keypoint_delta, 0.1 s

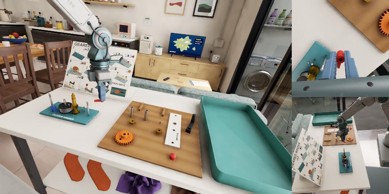R -153 282 514, 0 100 0, 51 0 -86, 14. Camera 406, 4 46 89, 100 -10 0

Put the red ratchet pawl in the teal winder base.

R444503528510500496487500501
